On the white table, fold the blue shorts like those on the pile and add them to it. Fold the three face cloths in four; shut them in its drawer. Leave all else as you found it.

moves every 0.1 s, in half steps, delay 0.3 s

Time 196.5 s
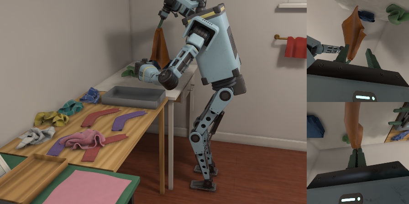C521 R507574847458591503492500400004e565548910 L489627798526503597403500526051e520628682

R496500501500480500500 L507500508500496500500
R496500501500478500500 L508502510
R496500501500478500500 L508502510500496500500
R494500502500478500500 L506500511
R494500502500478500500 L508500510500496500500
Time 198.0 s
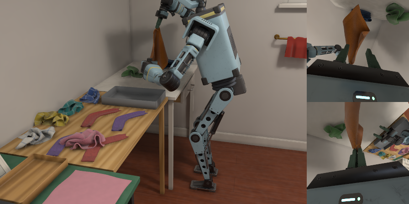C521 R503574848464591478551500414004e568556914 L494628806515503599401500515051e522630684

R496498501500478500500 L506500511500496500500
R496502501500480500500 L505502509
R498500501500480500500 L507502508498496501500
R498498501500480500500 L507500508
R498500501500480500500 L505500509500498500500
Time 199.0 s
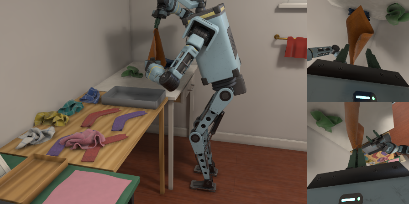C521 R501574849474590466579500439004e566559914 L498628812509504600400500509051e521630685

R498500501500488500500 L504500505500498500500
R500500500500492500500
L501500502
hold
hold
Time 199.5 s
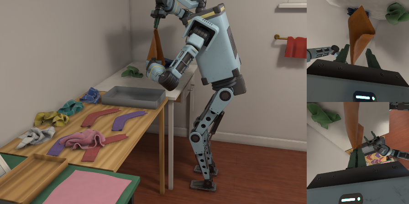C521 R501574849478590463586500450004e565560913 L499628813507504600400500507051e520630685

hold
hold
hold
hold
hold
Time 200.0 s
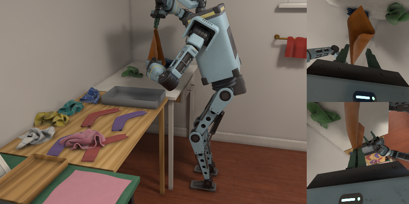C521 R501574849479590463587500450004e565560913 L499628813507504600400500507051e520630685

hold
hold
hold
hold
hold
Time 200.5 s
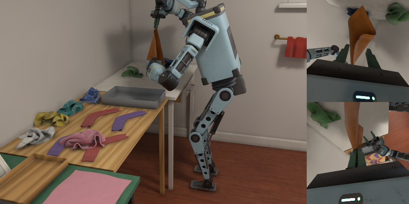C521 R501574849479590463587500450004e565560913 L499628813507504600400500507051e520630685

hold
hold
hold
hold
hold
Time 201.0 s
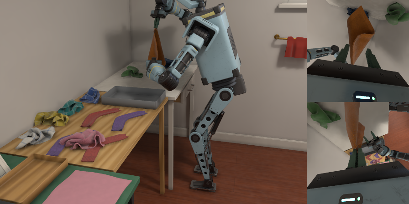C521 R501574849479590463587500450004e565560913 L499628813507504600400500507051e520630685

hold
hold
hold
L502500512500500500497
L502500527
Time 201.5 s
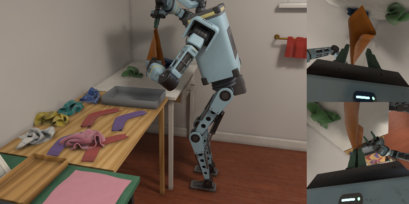C521 R501574849479590463587500450004e565560913 L499628813507504600400500507051e520630685

L504502537
L503502541500500500496
L503500543
L504502545500498500492e474492538
L504502545
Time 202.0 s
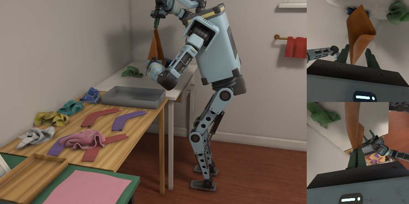C521 R501575849479591463587500450004e565560913 L500629820507503600400500507044e517630691

L501502542498500501494
L502500537
L502500531500500500500
L501500516
hold
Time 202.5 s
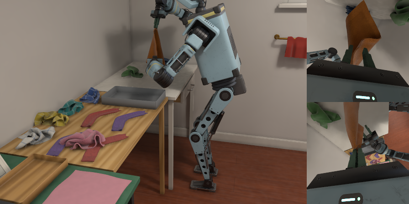C521 R501575849479591463587500450004e565560913 L500629832507504600400500507030e511629702

hold
L500500500500500500470
L500500500
hold
hold
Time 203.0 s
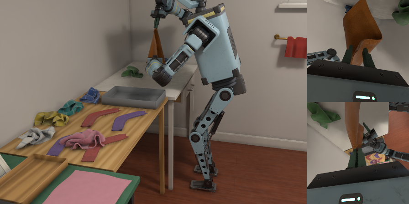C521 R501574849479590463587500450004e565560913 L501629835507504600400500507030e511629704

hold
hold
hold
hold
hold
